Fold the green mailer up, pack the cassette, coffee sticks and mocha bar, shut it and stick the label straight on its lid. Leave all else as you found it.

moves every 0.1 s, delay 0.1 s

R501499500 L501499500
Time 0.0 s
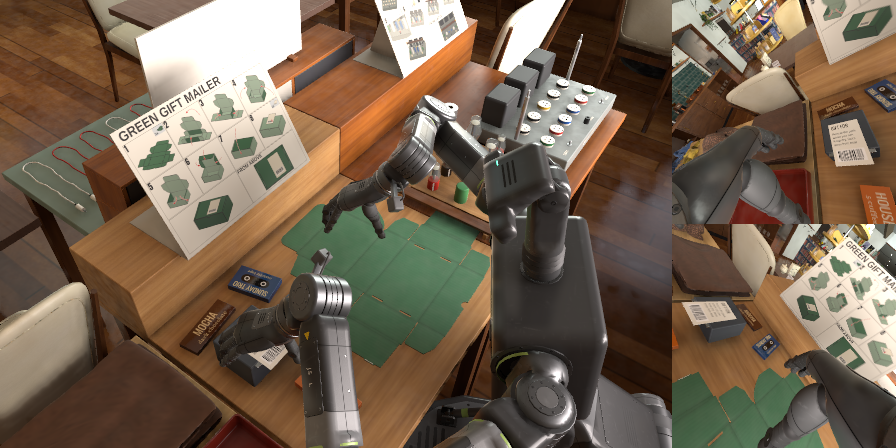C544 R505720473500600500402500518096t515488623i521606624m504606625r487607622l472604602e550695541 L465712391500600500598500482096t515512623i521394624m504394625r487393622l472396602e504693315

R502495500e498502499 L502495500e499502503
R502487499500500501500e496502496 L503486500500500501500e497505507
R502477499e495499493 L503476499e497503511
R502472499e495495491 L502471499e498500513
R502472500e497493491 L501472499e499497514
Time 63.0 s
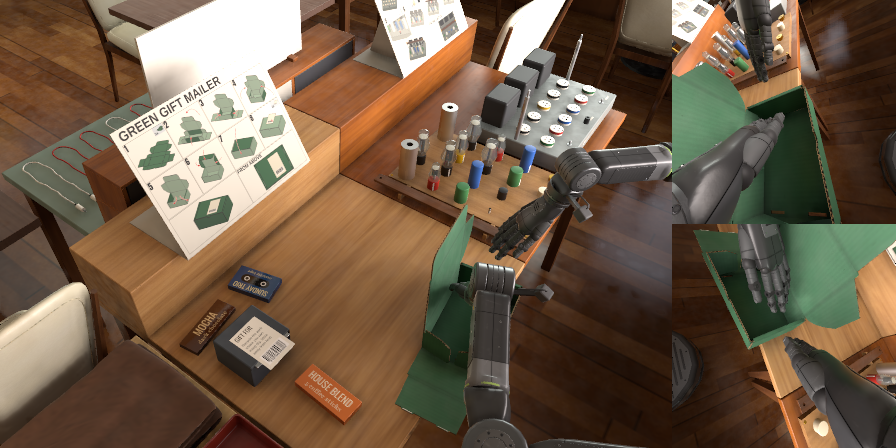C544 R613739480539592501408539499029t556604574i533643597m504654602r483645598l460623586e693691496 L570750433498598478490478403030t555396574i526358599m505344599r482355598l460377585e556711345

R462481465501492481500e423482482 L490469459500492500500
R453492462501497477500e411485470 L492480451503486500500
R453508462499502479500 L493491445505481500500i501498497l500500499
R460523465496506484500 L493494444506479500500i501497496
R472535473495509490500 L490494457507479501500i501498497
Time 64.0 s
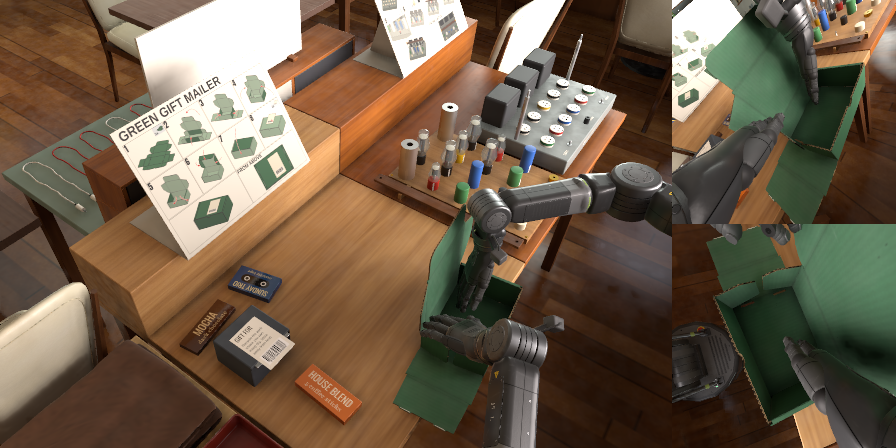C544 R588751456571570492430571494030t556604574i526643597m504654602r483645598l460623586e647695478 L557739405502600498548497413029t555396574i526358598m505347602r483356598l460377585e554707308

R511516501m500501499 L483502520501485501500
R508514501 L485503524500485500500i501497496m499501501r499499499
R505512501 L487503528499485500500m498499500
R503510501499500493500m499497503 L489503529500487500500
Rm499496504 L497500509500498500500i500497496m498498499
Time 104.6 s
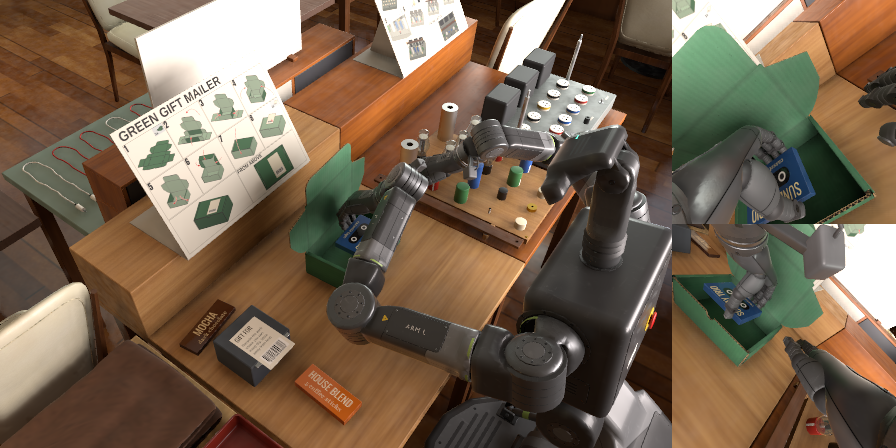C544 R555742525500600500406500535029t556604574i526643596m504653602r483645598l460622585e644724546 L512745502500600500584500446064t514499625i521419625m504419626r487418621l473422609e506720417

hold
Lt501487501m500505499
hold
hold
L500515500
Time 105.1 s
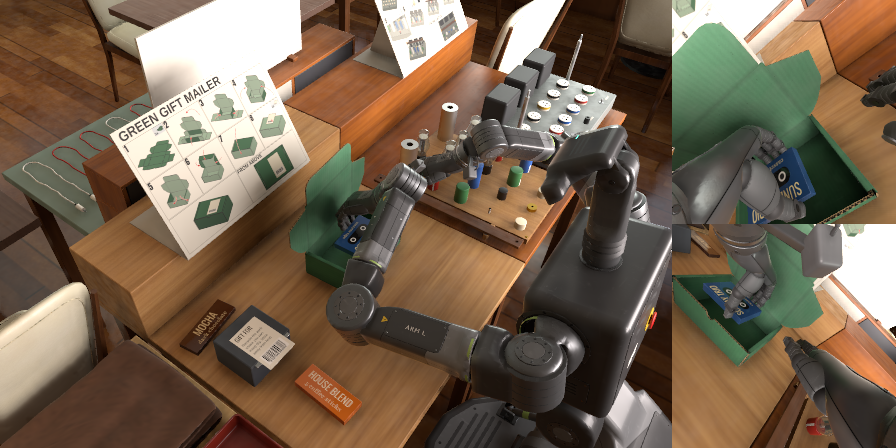C544 R555742525500600500406500535029t556604574i526643596m504653602r483645598l460622585e644724546 L511745502500600500584500446064t514499625i521419625m504419626r487418621l473422609e505720417

L499530500
L498542500
L498539501500499501500
L499533500
L500523500
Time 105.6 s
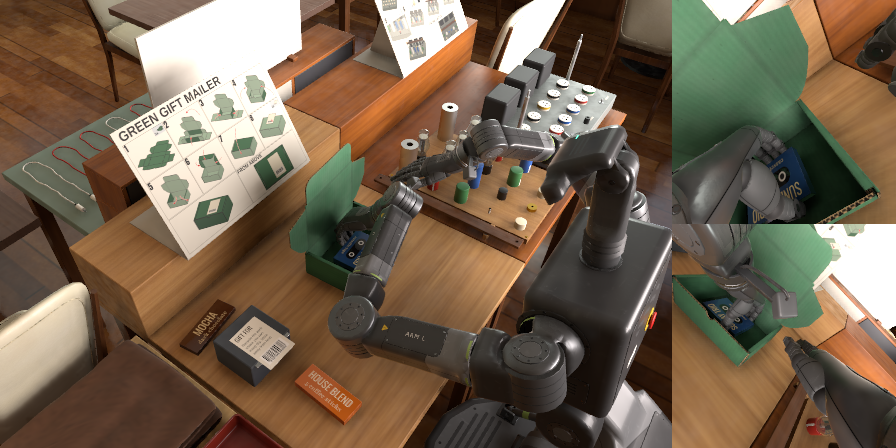C544 R555742525500600500406500535029t556604574i526643596m504653602r483645598l460622585e644724546 L511761502500600500584500446064t515499625i521419625m504419626r487418621l473422609e507728415

L500512499
hold
hold
hold
L500501498500500499500t500493500i500503500m500502500r500501500
Lt500499500i500499500m500500501r500500501
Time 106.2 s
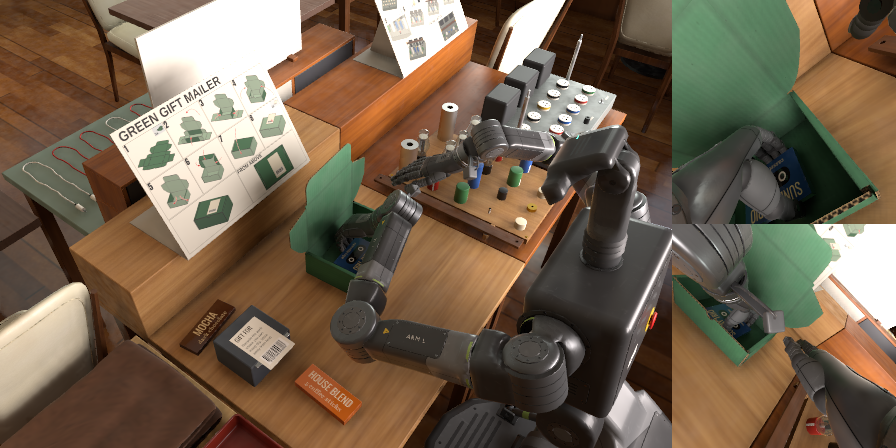C544 R555742525500600500406500535029t556604574i526643596m504653602r483645598l460622585e644724546 L511765503499600500585501447064t515499625i521419625m504419625r487418621l473422609e507731415

Lt500501500m500499500r500499500l500499500
Lt500501500i500498500m500498500r500498500l500498500
Lt500501500i500498500m500497500r500497499l500497500
Lt500502500i500497500m500496500r500496500l500496500
Lt500507500i500488500m500487500r500490500l500491500
Lt500506500i500483500m500483500r500489500l500487499
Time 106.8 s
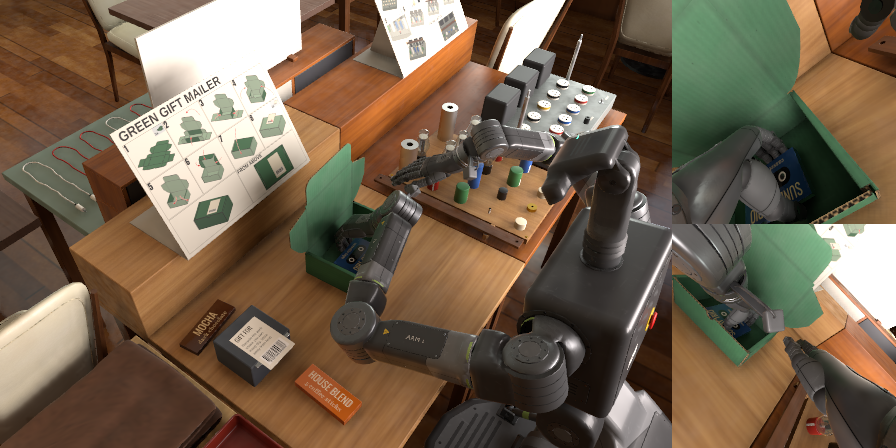C544 R555742524500600500406500535029t556604574i526643596m504653602r483645598l460622585e644724546 L511765503500600500584501447069t515502625i521418625m504417625r487415621l473419609e507731414

Lt500503500i499482499m500483500l500488497
Li499492499m500488500l500493498
Lt500496500i500502500m500498500
Li500505501m500503501
Lt500496500
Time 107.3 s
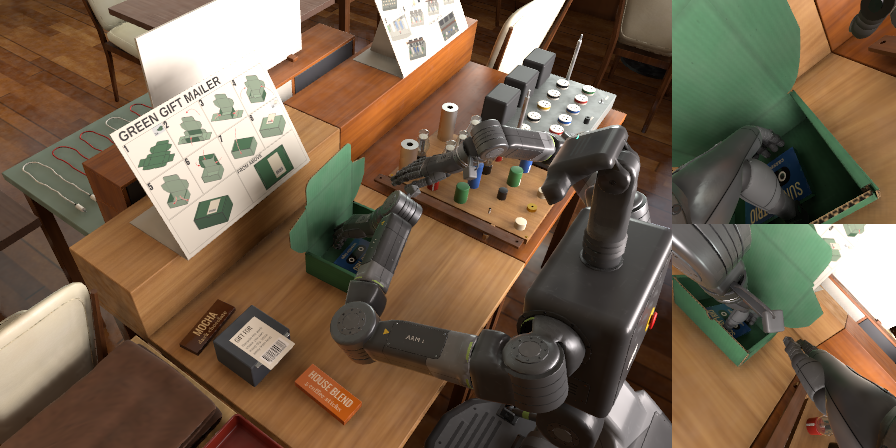C544 R555742524500600500406500535029t556604574i526643596m504653602r483645598l460622585e644724546 L511765502500600500585501447091t515507625i521400625m504400625r487404621l472403606e507731414

Lt500499501i500503501m500502501
Lt500494501i500505500m500504500
L501498498t501488502i500508501m500506501r500501500e498496500
L498482493t501486501i500507500e494489498
L495464489i500505500m500505500e491481496
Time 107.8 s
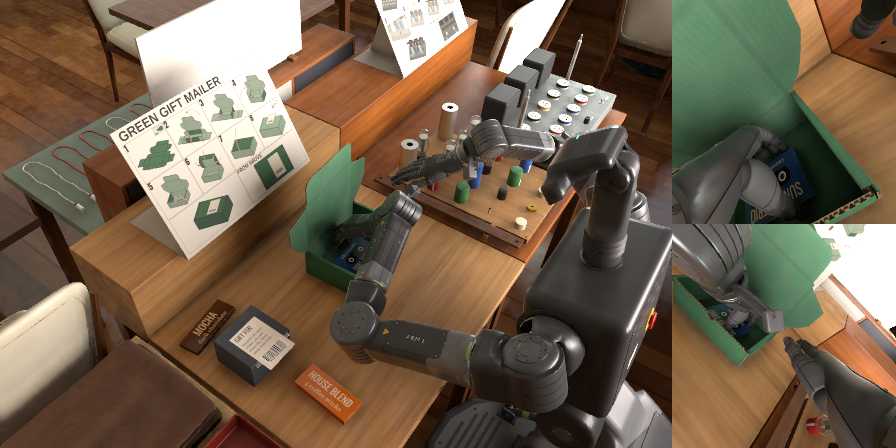C544 R555742524500600500406500535029t556604574i526643596m504653602r483645598l460622585e644724546 L511765502500600500585500447079t515500626i521409626m504403625r487404621l472404606e507731414

L495448486t500493500i500503500m500503500r500506500l500503501e490476496
L497444485500501500500t500494499i500505500m500503499r500507500l500506502e491474497
L500448480500506500500t500498499i500504500m500502500r500506500l500506502e489477490
L499456471500512500500t500501499i500503500r500504500l500504502
L494473454500522500500t500503499i500496500m500498500r500494500l500498499
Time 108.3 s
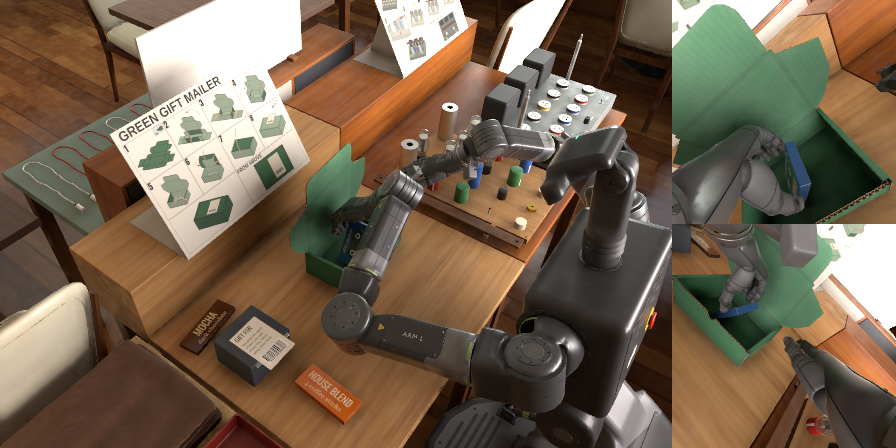C544 R555741525500600500406500535029t556604574i526643596m504653602r483645598l460622585e644724546 L509744496500600500583500444063t515490626i521413626m504410625r487411621l472409608e503720412

L489488438500530500500t500511499i500491500m500496500l500495498
L486498431500534499500
L491500451500524499500l500496499
L496500477
L501500497499503500500
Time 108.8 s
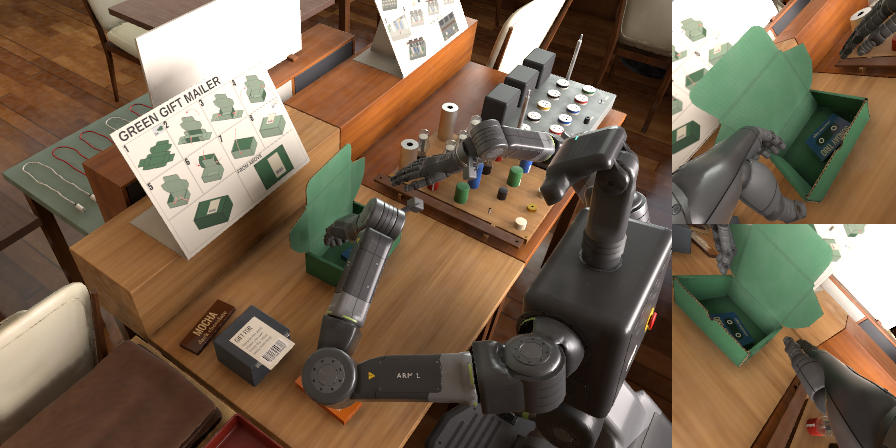C544 R555741524500600500406500535029t556604574i526643596m504653602r483645598l460622585e644724546 L505737471500600501553501415079t515500625i521406626m504406625r487406621l472405607e495721382

hold
hold
hold
L496499474500512500500
L491499450500525500500
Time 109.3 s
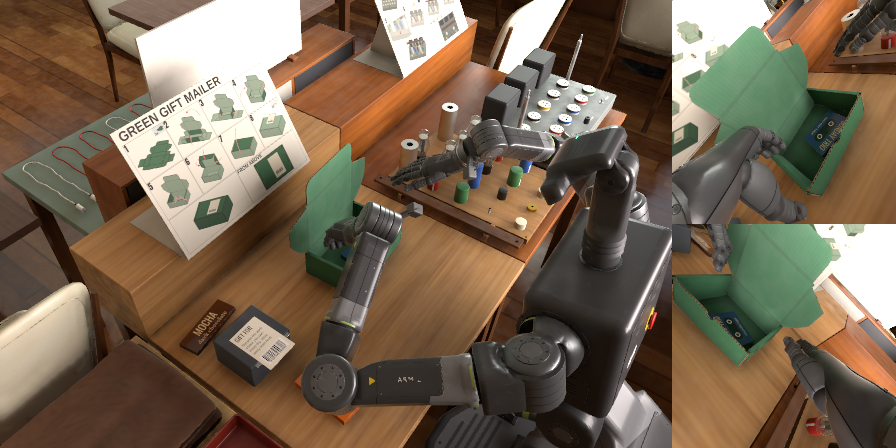C544 R555742524500600500406500535029t556604574i526643596m504653602r483645598l460622585e644724546 L505737471500600500551500414080t515501624i521406626m504406625r487406621l472404607e495721381

L486499432501533500500
L487499431501534500500
L487500432500534500500
L487499433500534499500
L487499433500534499500
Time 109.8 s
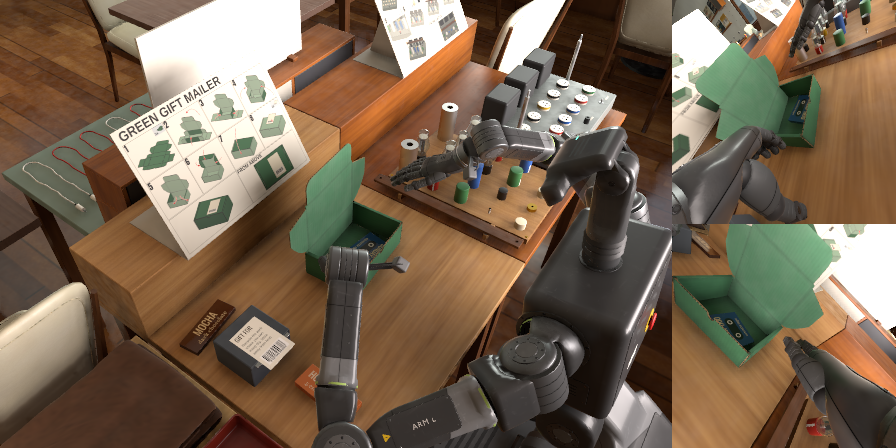C544 R555741524500600500406500535029t556604574i526643596m504653602r483645598l460622585e644724546 L500738443499600500505500400080t515501624i521406626m504406625r487406621l472404607e500720348

L487499433500534499500
L487500433500534500500
L488501435500533500500
L490509446500528500500
L493520459499522500500
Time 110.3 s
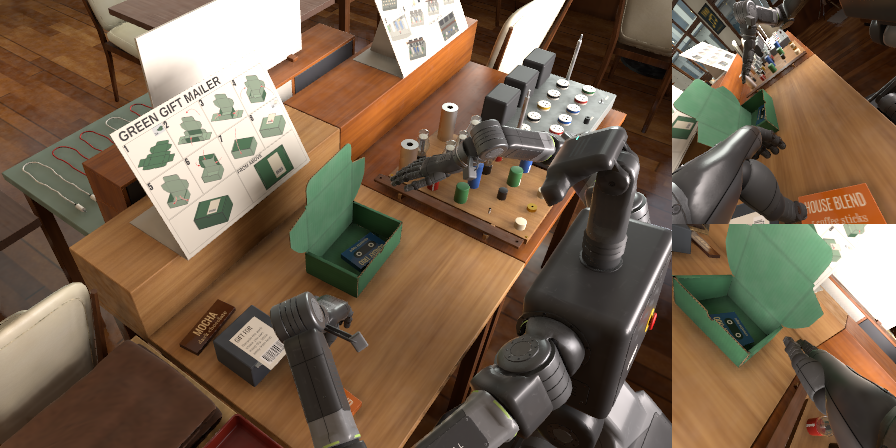C544 R555741524500600500406500535029t556604574i526643596m504653602r483645598l460622585e644724546 L494738412500600501452501412080t515501624i521406626m504406625r487406621l472404607e511714327

L496534476499513499500
L499541489
L500531497499501500500
L501513499
hold
